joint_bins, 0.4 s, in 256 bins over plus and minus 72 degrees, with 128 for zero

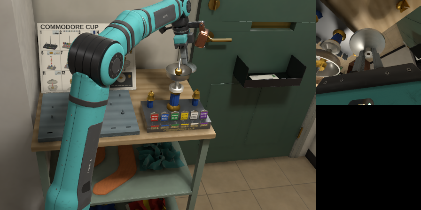R joints 23 15 80 -15 82 80, 747 -345 980, -5 -25 -97, 98 -19 0, 21. Camera -502 -244 1590, 82 0 -57, 5 -100 8

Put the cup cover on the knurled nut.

129 125 115 128 144 129 1
